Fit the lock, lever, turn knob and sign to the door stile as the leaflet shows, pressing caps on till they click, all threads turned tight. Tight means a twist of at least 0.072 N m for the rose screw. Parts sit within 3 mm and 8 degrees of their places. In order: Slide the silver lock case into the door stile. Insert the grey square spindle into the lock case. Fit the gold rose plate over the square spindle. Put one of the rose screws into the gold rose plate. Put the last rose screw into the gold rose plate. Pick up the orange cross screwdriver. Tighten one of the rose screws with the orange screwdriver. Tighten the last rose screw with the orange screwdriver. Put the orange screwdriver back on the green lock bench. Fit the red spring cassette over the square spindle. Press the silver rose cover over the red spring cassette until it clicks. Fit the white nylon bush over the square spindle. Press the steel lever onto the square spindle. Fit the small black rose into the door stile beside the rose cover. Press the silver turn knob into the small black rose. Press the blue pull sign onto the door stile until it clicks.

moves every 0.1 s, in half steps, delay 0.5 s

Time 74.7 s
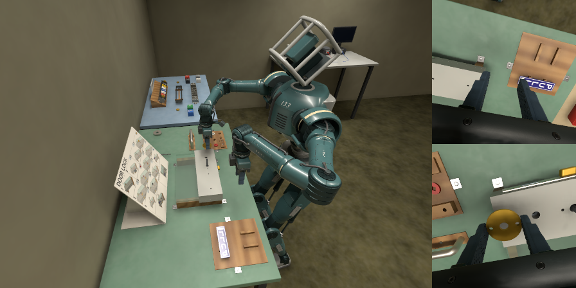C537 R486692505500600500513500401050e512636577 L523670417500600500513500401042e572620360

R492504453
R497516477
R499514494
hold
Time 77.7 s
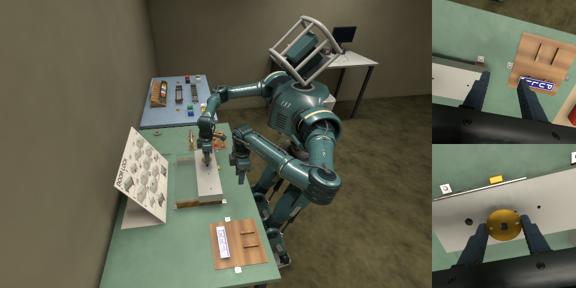C537 R486693477500600500512500401050e506637548 L523670417500600500513500401042e572620360

R500512500
R500510500
R500510500
R500510500
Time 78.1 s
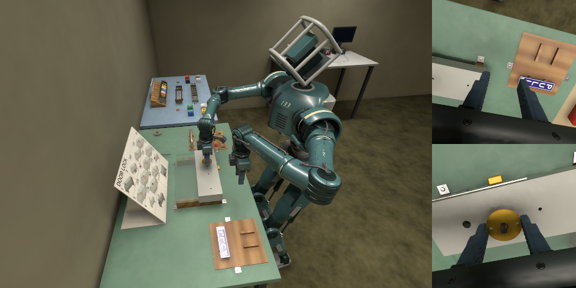C537 R486696476499600500512500401050e506638548 L523670417500600500513500401042e572620360

R500510500
R500512500
R500512500
R500510500
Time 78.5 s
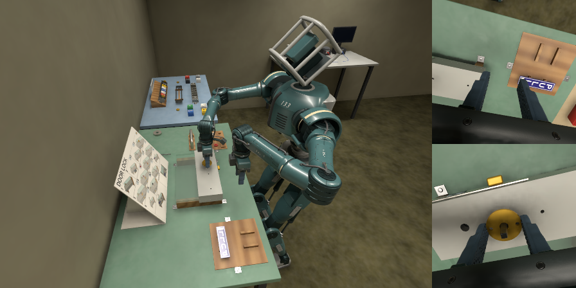C537 R486698476499600500512500401050e506639548 L523670417500600500513500401042e572620360

R500510500
R500510500
R500500500
hold
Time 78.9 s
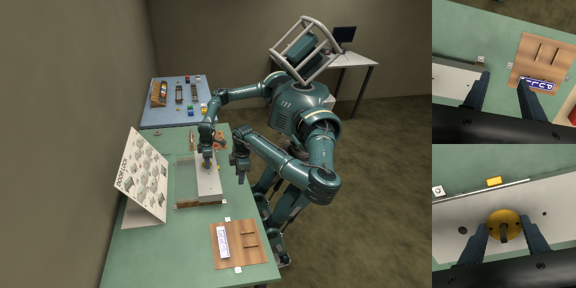C537 R486701476499600500512500401050e506640548 L523670417500600500513500401042e572620360

hold
hold
hold
hold
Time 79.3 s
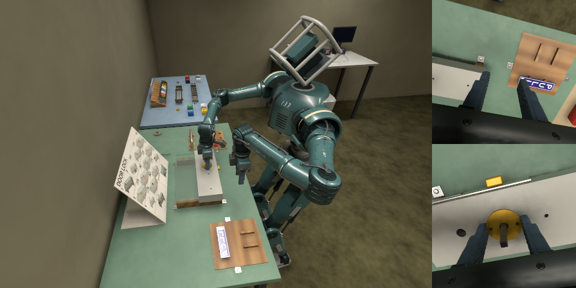C537 R486702476499600500512500401050e506641547 L523670417500600500513500401042e572619360

R500500500500500500513
hold
hold
hold
hold
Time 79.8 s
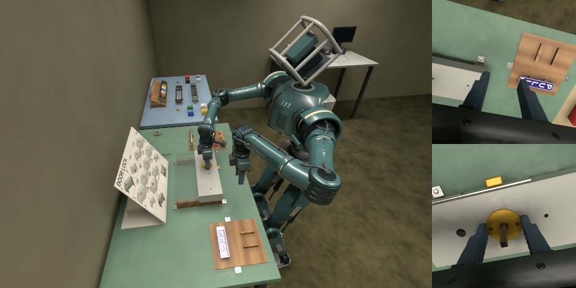C537 R486702476499600500512500401050e506641548 L523670417500600500513500401042e572620360

hold
R500476500
R502452502500502500500
R506434519500512500500
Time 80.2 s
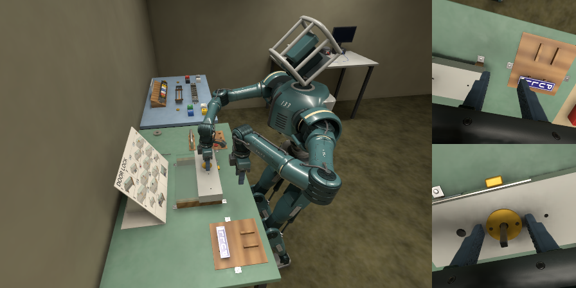C537 R486702476499600500512500401063e506641548 L523670417500600500513500401042e572620360

R511432538500526500460
R520458563500544500500
R527490582500558498500
R528512591500564498500
R528520589500564498500
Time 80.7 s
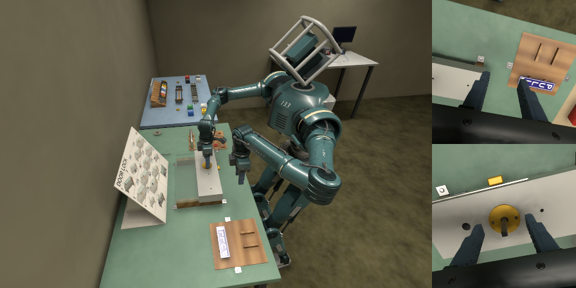C537 R486695477499600500511500401063e506638548 L523670417500600500513500401042e572620360

R529522587500564498500
R528522589500564500500
R528522589500564500500
R530522589500562498500
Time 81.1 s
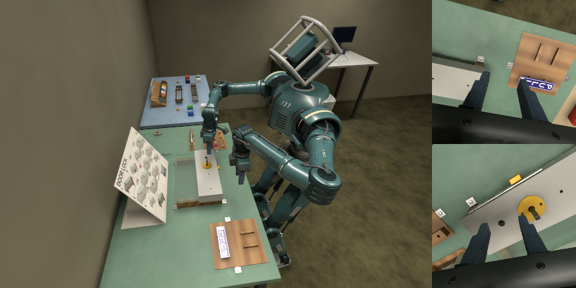C537 R491688492499600500475500403039e507635562 L523670417500600500513500401042e572620360

R528522589500564498500
R528522589500564498500
R529522587500562500500
R529526587500562500500
